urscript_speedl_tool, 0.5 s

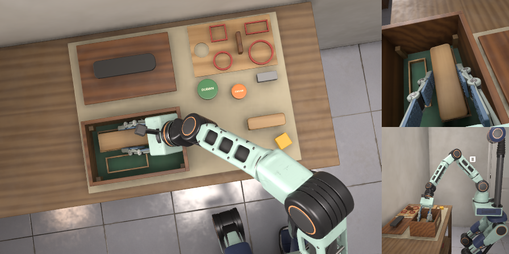R -156 1339 74, -66 75 -2, -15 -11 98, 47. Base. Camera 1406, 1 100 8, 100 -1 0

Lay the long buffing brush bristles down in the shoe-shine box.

speedl(in_tool([-0.005, -0.002, 0.006, 0.00, -0.01, 0.00]), a=5)
rq_move(150)
set_base([0.000, 0.000, 0.000])
